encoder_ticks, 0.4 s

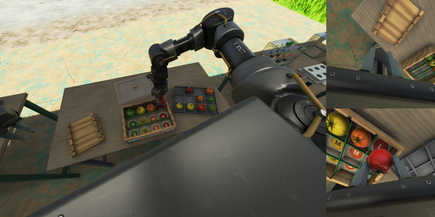R joints 91 28 -112 106 -68 -5 -47, 487 -205 140, 0 0 -100, 55 -83 0, 55. L joints 123 51 -124 117 -74 15 -5, 460 370 307, 0 0 -100, 40 -92 0, 26. Torso joints 849. Base. Head -28 59. Camera 110 -31 709, 45 -23 -86, -46 -89 0
3089,2367,768,3250,1270,1995,1513,55,3453,2623,634,3376,1203,2219,1996,26,849,0,0,2048,1735,2725

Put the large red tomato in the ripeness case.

3036,2348,733,3194,1323,1960,1470,52,3453,2623,635,3377,1203,2220,1996,26,849,0,0,2048,1735,2725
